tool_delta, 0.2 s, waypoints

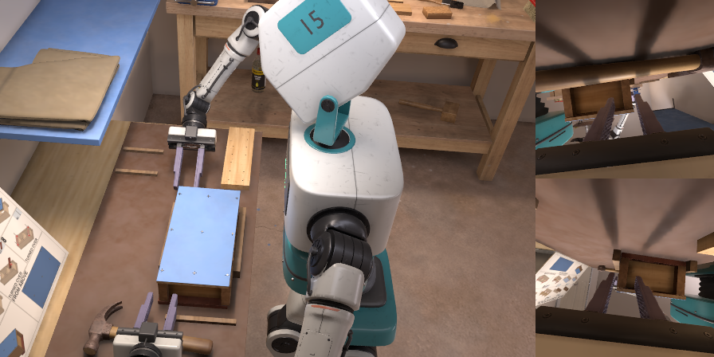R -151 1053 1149, -3 37 -93, 100 -1 -4, 42. L -165 1058 778, 4 26 97, -100 0 4, 42. Base. Camera 1974, 4 66 75, 100 -6 0

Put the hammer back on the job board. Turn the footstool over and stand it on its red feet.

R456499467500500502540 L452500472500500500540 B499500500
